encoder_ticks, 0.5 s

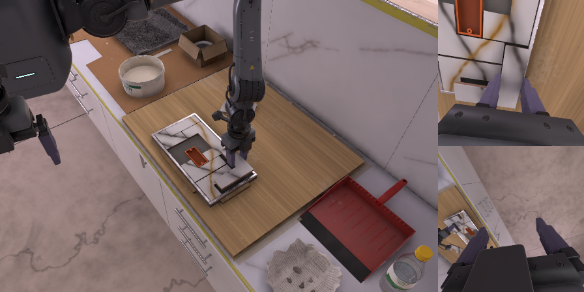R joints 153 3 -117 118 -38 45 -148, 318 34 485, 0 0 -100, 0 -100 0, 94. L joints 5 100 -70 113 -25 -12 111, 158 532 74, 0 0 -100, -21 98 0, 39. Torso joints 599. Base. Camera 804 187 975, -60 26 -76, 40 92 0
3785,2083,721,3391,1619,2560,359,94,2100,3181,1250,3335,1766,1915,3309,39,599,0,0,2048

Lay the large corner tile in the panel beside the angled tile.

3785,2083,721,3391,1619,2560,360,94,2096,3162,1246,3318,1772,1911,3313,29,599,0,0,2048
